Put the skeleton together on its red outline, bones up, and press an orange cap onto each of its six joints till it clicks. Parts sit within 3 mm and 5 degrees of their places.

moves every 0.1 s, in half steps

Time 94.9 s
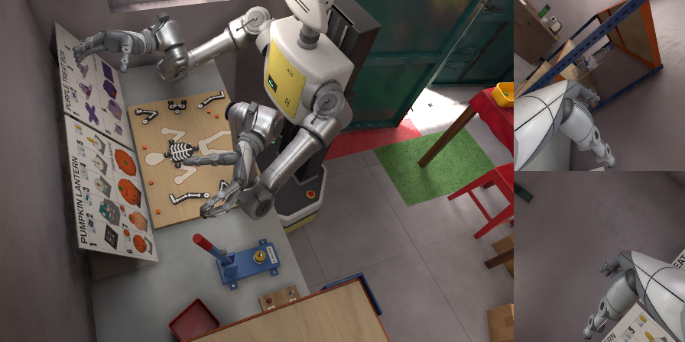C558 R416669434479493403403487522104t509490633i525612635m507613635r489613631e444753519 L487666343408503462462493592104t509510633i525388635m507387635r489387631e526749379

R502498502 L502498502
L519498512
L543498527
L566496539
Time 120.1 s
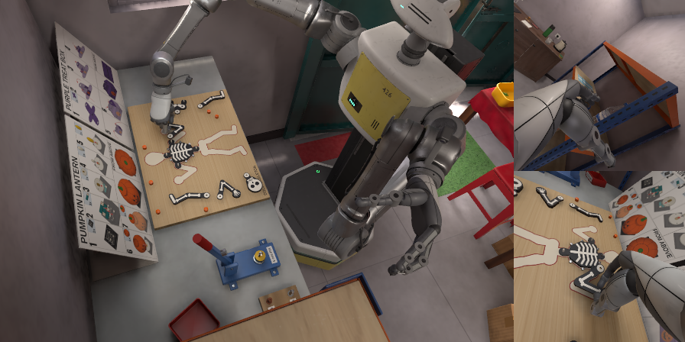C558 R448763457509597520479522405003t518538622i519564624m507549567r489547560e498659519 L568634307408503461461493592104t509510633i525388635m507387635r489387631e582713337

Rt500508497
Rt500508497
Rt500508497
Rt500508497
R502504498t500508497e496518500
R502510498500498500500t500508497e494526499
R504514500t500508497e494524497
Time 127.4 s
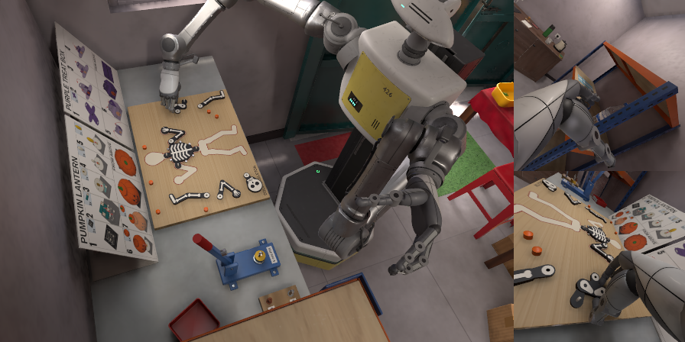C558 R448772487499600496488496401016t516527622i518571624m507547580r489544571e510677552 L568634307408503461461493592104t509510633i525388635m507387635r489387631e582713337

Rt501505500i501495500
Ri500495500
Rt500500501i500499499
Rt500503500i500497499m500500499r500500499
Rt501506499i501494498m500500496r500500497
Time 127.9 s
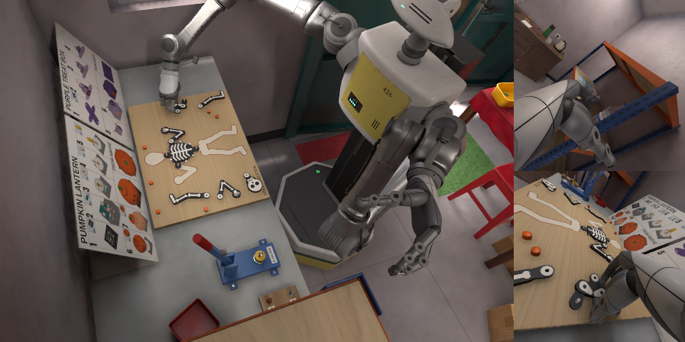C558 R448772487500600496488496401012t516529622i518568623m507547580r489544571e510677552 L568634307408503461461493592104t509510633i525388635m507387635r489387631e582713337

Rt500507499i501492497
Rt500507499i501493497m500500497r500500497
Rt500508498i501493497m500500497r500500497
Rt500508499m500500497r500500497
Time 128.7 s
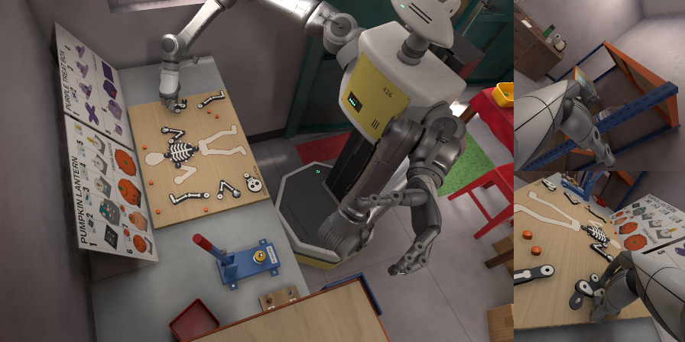C558 R448772487499600496488496401011t516530621i518567623m507547571r489545563e510677552 L568634307408503461461493592104t509510633i525388635m507387635r489387631e582713337

R504488498t500506499i501495498m500500497
R502478498t500506499m500501497r500501498
R504468498500502500500t500506499
R509462491500508500500t500506499r500502499
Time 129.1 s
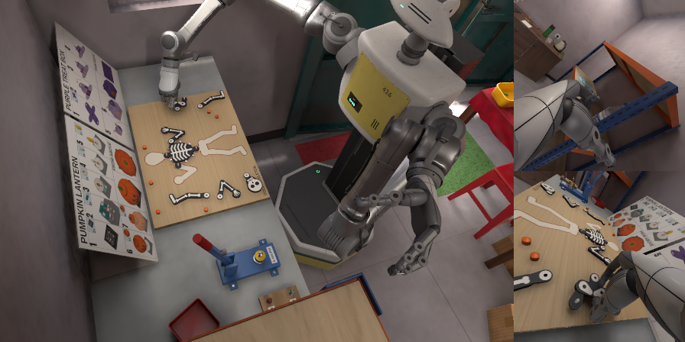C558 R448767487500600496487496401012t516530622i519567623m507548568r489546561e511674553 L568634307408503461461493592104t509510633i525388635m507387635r489387631e582713337

R516460482500516500500t500505499i500495499
R528464465500532500500
R539470450500544500500t500505499
R545478440500550500500t500505499i501495498
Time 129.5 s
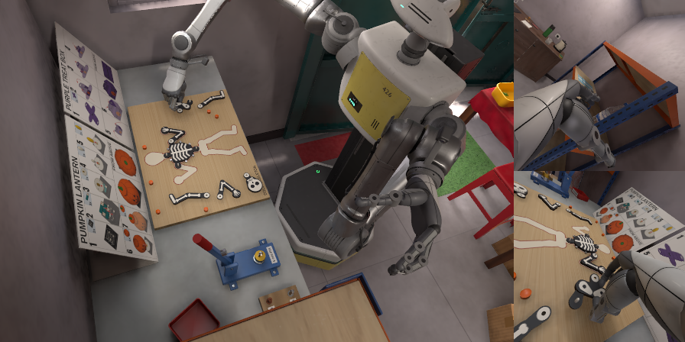C558 R454761479499600497462496407011t516530622i518566624m507548568r489547560e514667556 L568634307408503461461493592104t509510633i525388635m507387635r489387631e582713337

R545484438500552500500t500505499
R543488438498550500500t500506499i501495498
R538488442496546502500t500506498r500499501e473430431
R533492451500544502500t500506498e476450437
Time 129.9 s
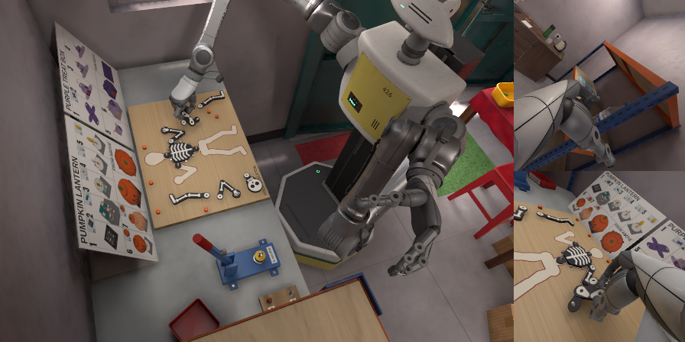C558 R462759466497600495432494426010t516531622i519565624m507548568r489546561e511652546 L568634306408503461461493592104t509510633i525388635m507387635r489387631e582713337

R535500457502544500500t500506498e476474443
R544508448502554498500e467500434
R552510431502564500500e456520423
R554516431502562500500t500505499m500500501e454540419
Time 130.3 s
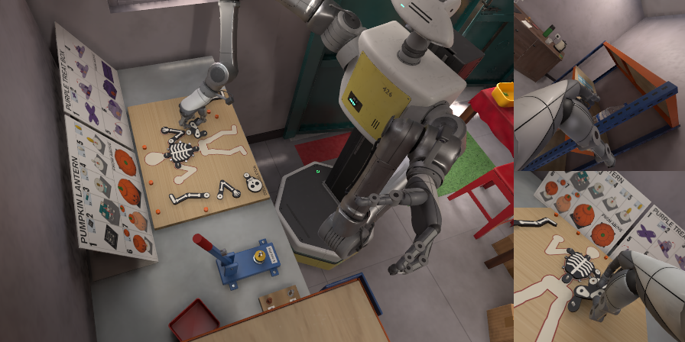C558 R470760456496600497411495455010t516531622i519566624m507548568r489546561e505650533 L568634307408503461461493592104t509510633i525388635m507387635r489387631e582713337

R549520437502556500500e456550419
R539518452502542500500e465552430
R528514467502530500500t500506498e475544449
R516510482500518500500t500506498e487540472
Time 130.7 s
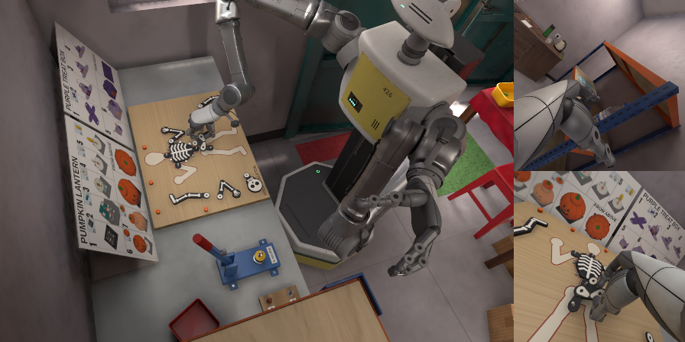C558 R478764445496600499401496487010t516531622i519566624m507548569r489546561e498660520 L568634306408503461461493592104t509510633i525388635m507387635r489387631e582713337

R509506491500508500500t500506498e493528489
Rt500505499e496512496
Rt500505499
Rt500505499
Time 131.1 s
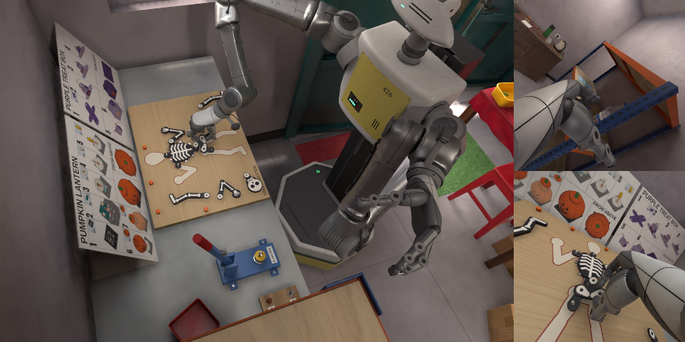C558 R479764444496600499401496489010t516531622i519566624m507548569r489546561e497663519 L568634306408503461461493592104t509510633i525388635m507387635r489387631e582713337

Rt500506498
Rt500506498
Rt500505498
Rt500505499
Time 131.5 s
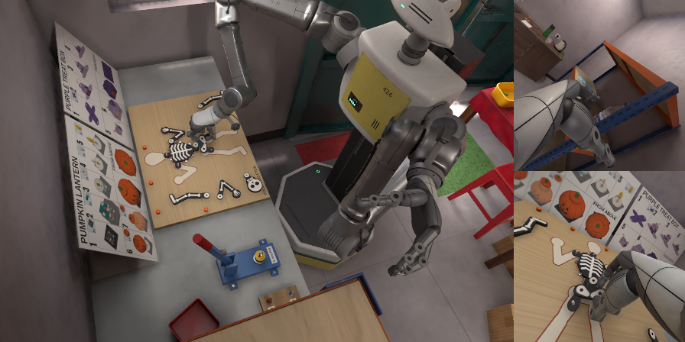C558 R478764444496600499401496489010t517531622i519566624m507548569r489546561e497663519 L568634306408503461461493592104t509510633i525388635m507387635r489387631e582713337

Rt500505499
Rt500505499
R502496502486496499500t500506499
R501496506468490497500t500506498
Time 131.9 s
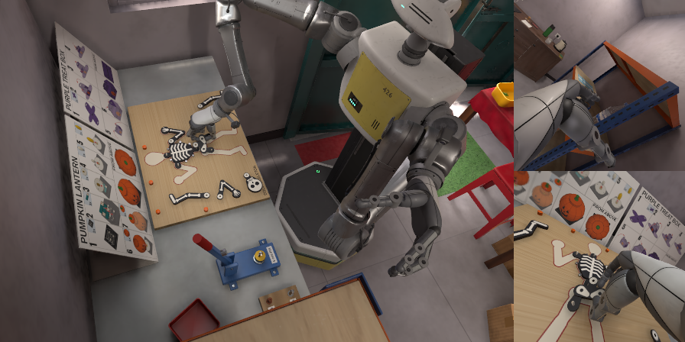C558 R478764444497600493401496487010t516531622i519566624m507548569r489546561e498663522 L568634306408503461461493592104t509510633i525388635m507387635r489387631e582713337

R501496510456486495500t500506498
R501498512452484493500t500505498
R501500510462488494500t500505498
R501500508478494496500t500505499
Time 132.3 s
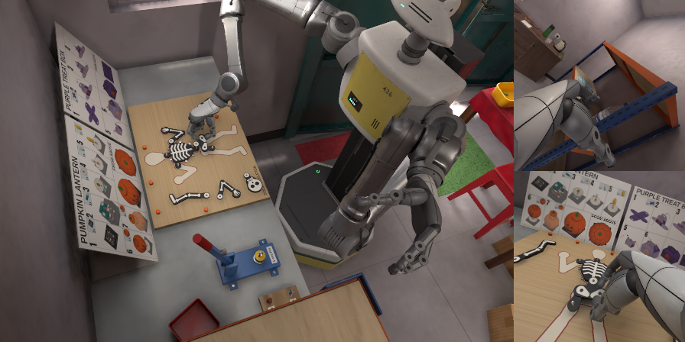C558 R478764445503594465402495480010t516531622i519566624m507548569r489546561e504670540 L568634307408503461461493592104t509510633i525388635m507387635r489387631e582713337

Rt500505499
Rt500505499
Rt500506498
Rt500506498
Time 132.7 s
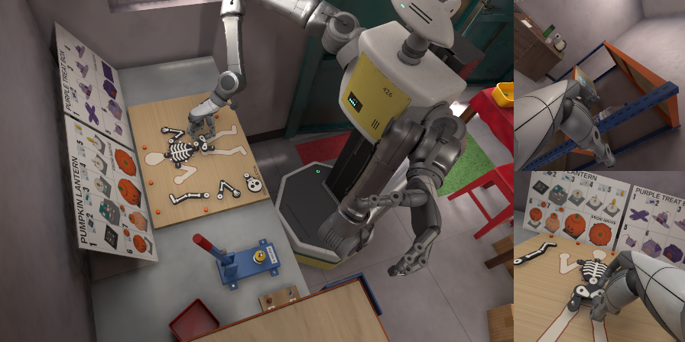C558 R478764445503593464402495479010t516531622i519566624m507548569r489546561e505671543 L568634306408503461461493592104t509510633i525388635m507387635r489387631e582713337

Rt500506498
Rt500505498
Rt500505499
Rt500505499
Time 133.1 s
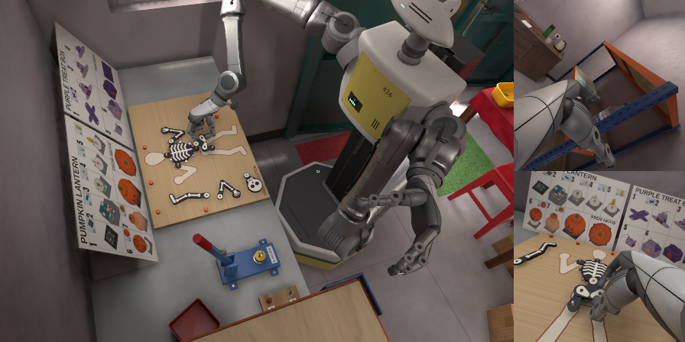C558 R478764445503593464402495479010t516531622i519566624m507548569r489546561e505671543 L568634307408503461461493592104t509510633i525388635m507387635r489387631e582713338

R502498500498498500500t500506499
R502500500493500493500t500506498
R500502500485500486500t500505498
R500508500483500486500t500505498
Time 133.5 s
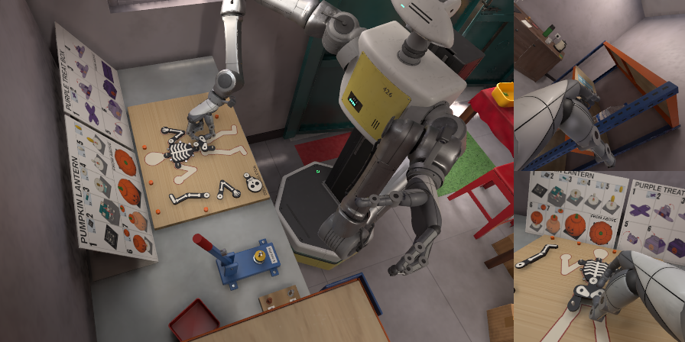C558 R478764444508591459402499479010t516531622i519566624m507548569r489546561e506672545 L568634306408503461461493592104t509510633i525388635m507387635r489387631e582713338

R500514502485500486500t499505498
R500514500491502491500t499506499e500514502
R502512500t499506499e497512494
R504512498t499506499e495508493
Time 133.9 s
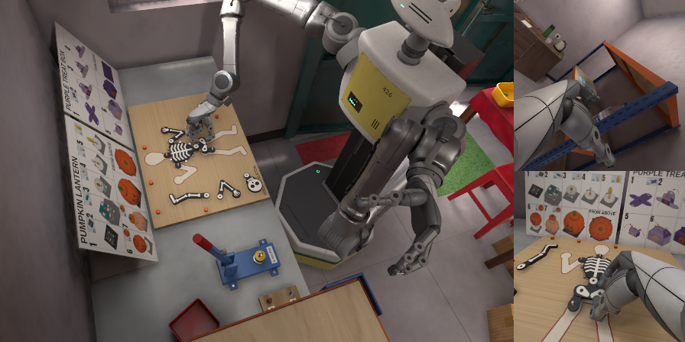C558 R478768444514587452402504480010t516531622i519566624m507548569r489546561e507675546 L568634307408503461461493592104t509510633i525388635m507387635r489387631e582713337

R502512498t499505498
R502510500t499505498
R502506500t499505498
Rt499506498
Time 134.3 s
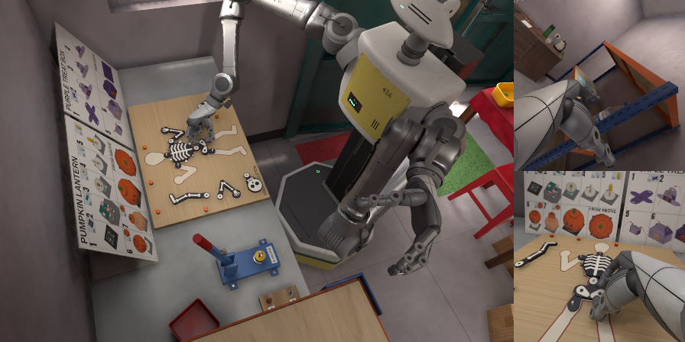C558 R478770444514587452402504480010t516531622i519566624m507548569r489546561e506676546 L568634307408503461461493592104t509510633i525388635m507387635r489387631e582713337

Rt499506498
Rt499506498
Rt499505498
Rt499505498
Rt499506498
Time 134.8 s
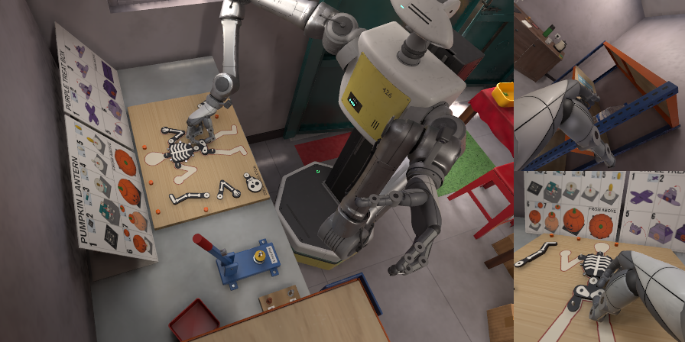C558 R478770444514587452402504480010t516531622i519566624m507548569r489546561e506676546 L568634307408503461461493592104t509510633i525388635m507387635r489387631e582713337

Rt499506499
Rt499506499
Rt499504499i500496499
Rt500502499i500498499
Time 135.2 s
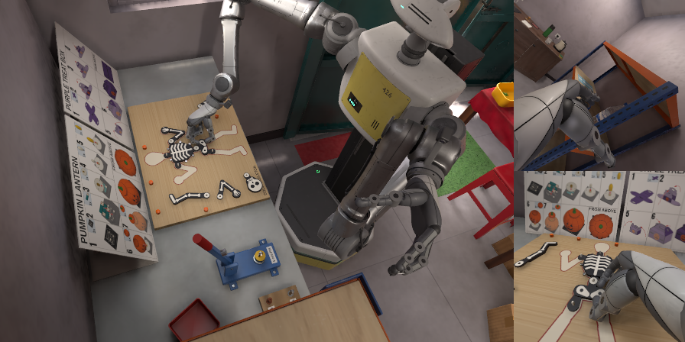C558 R478770444514587452402504480010t516531622i518566624m507548569r489546561e506676546 L568634307408503461461493592104t509510633i525388635m507387635r489387631e582713337

Rt500499500i500501500
hold
Rt500498500
Rt499496500i499506500m500499504r500499503
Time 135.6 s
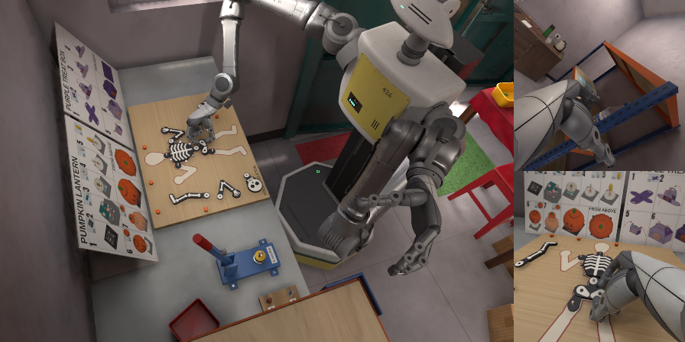C558 R478770444514587452402504480011t516530622i518567624m507548569r489546561e506676546 L568634307408503461461493592104t509510633i525388635m507387635r489387631e582713337

Rt499493500i499509500m500499507r500499506
Ri499509500m500499508r500499506
Rm500500506r500499506
Rt500499500m500500504r500499505
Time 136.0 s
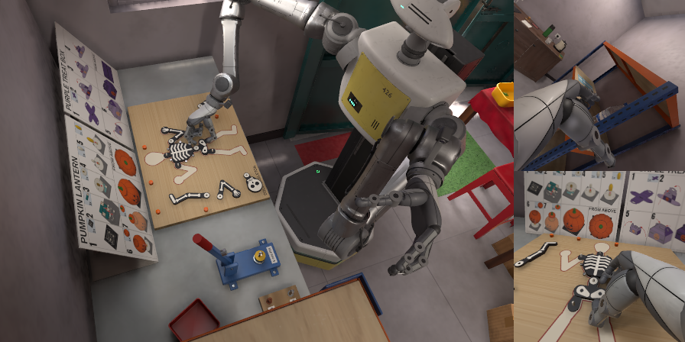C558 R478770444514587452402504480021t515524622i517576624m507547577r489544568e506676546 L568634307408503461461493592104t509510633i525388635m507387635r489387631e582713337

Rt500501500m500500503
hold
hold
R502492500t500501500
R502484500
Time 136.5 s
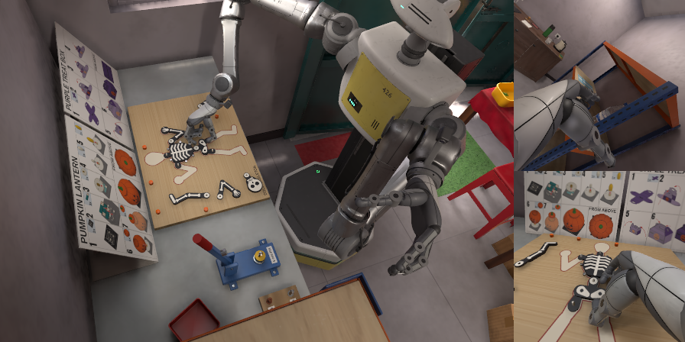C558 R478770444514587452402504480021t515525622i517577624m507547580r489544571e506676546 L568634307408503461461493592104t509510633i525388635m507387635r489387631e582713337

R502476500
R504468498t500498500i500502499
R513462491504496502500t499495500i499505499
R524462480506494503500t499494500i499506500
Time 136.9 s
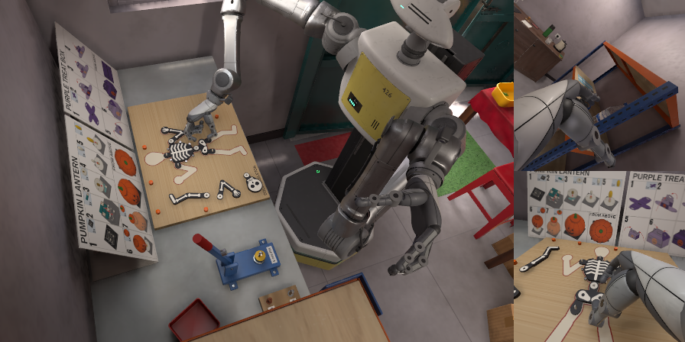C558 R479764444514587453402504479023t515523622i517579623m507547580r489544571e507672547 L568634307408503461461493592104t509510633i525388635m507387635r489387631e582713337

R542464462512488505500e482468462
R562470444517484508500e470468441
R580476430521480510500e461468411
R591484423525476511500
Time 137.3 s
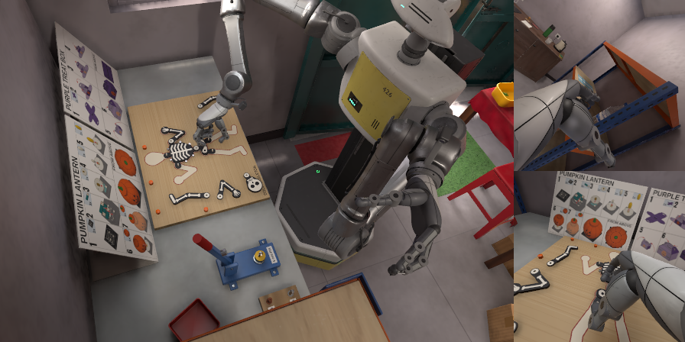C558 R491758434513592464405502469030t515519622i516583624m507547580r489544571e502666535 L568634307408503461461493592104t509510633i525388635m507387635r489387631e582713337

R593488419525476513500
R593496419525476515500e465486360
R595504420523476514500e474488342
R593510419522476516500e485492336
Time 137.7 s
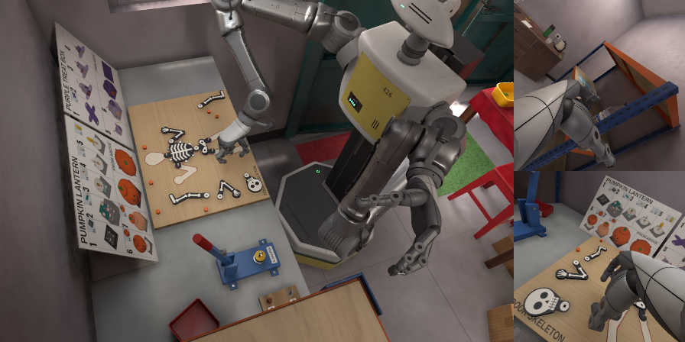C558 R510757417508598483412499452030t515519622i516583624m507547580r489544571e495662506 L568634306408503461461493592104t509510633i525388635m507387635r489387631e582713337

R586516429520478516500e500506343
R575518440517482514500e511508362
R557520456511486509500e513510399
R539516470507490507500
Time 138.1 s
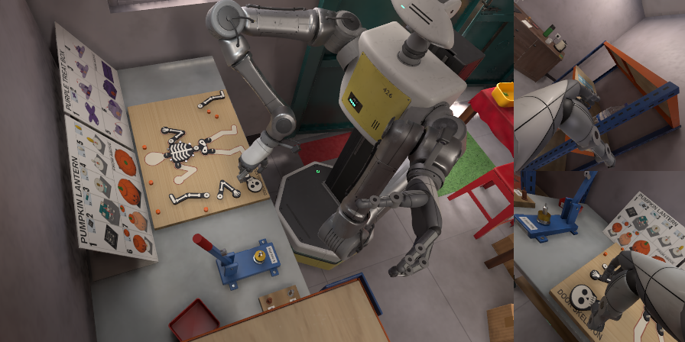C558 R526761405499600496420497441030t515519622i516583624m507547580r489544571e496663477 L568634306408503461461492592104t509510633i525388635m507387635r489387631e582713337

R522510484504494504500
R509502493502498502500
hold
hold
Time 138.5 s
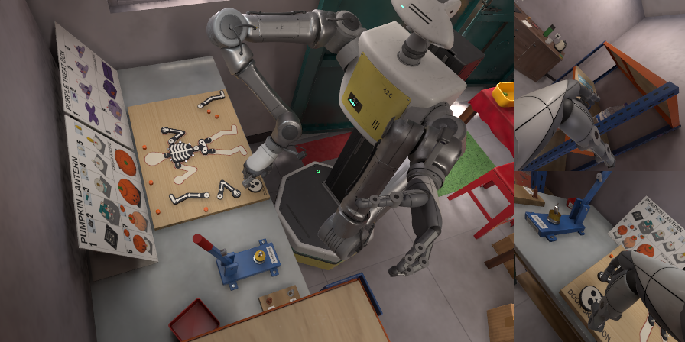C558 R528763402497600499421497439030t515519622i516583624m507547580r489544571e498665471 L568634306408503461461493592104t509510633i525388635m507387635r489387631e582713337

R502500502
hold
hold
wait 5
R502506504
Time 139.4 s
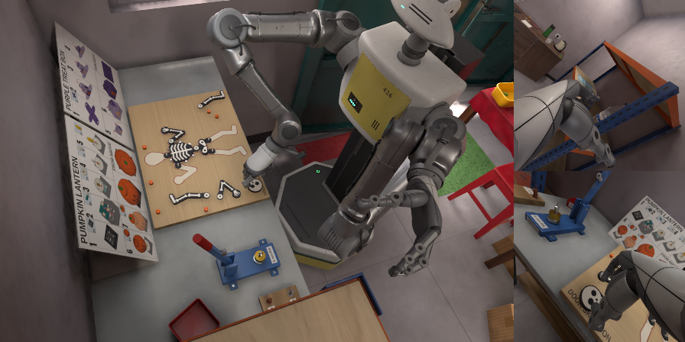C558 R528763402497600498421497439030t515519622i516583624m507547580r489544571e498665472 L568634306408503461461493592104t509510633i525388635m507387635r489387631e582713337

R502512504500498500500
R502516504
R502520502
R502522502
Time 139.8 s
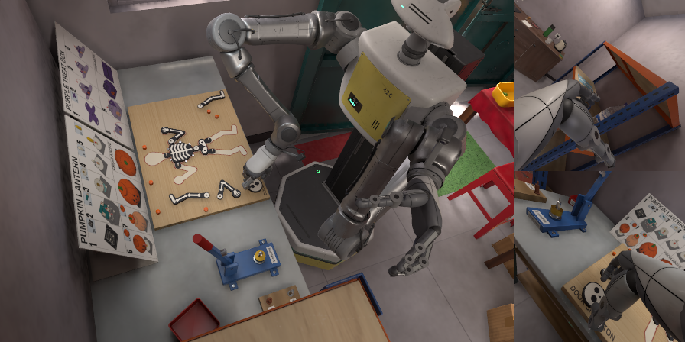C558 R528767403498600499422497438030t515519622i516583624m507547580r489544571e497668472 L568634306408503461461493592104t509510633i525388635m507387635r489387631e582713337

R500520502
R500514502
R502510502e500506496
hold
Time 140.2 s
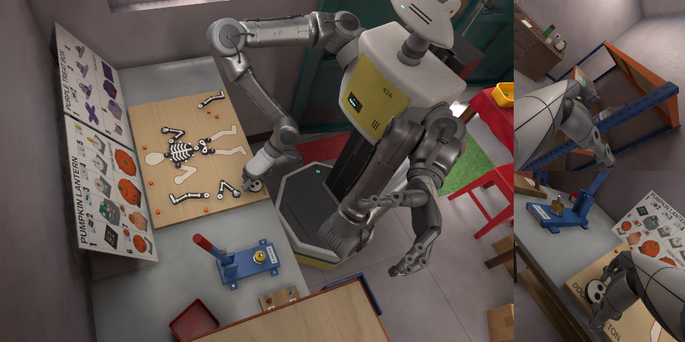C558 R528770403498600498422497438030t515519622i516583624m507547580r489544571e497671471 L568634306408503461461493592104t509510633i525388635m507387635r489387631e582713337

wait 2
Rt501504500
Rt501506500
Rt500501500i500499500
Rt500503500i501494499m500500499r500500499
Rt500503500i501493499m500500497r500500497
Rt500504499i501495499m500500496
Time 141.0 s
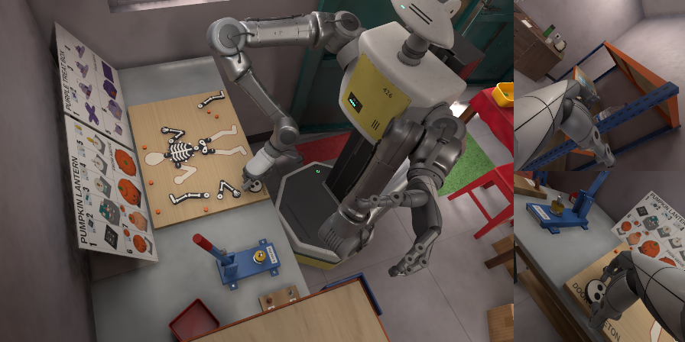C558 R528770403497600498422497438027t515521622i517581623m507547578r489544569e497671471 L568634306408503461461493592104t509510633i525388635m507387635r489387631e582713337

Rr500500497
Rt500505499i500495499m500500497r500501497
Rm500500497
Rt500506500i501494499m500500497r500501498
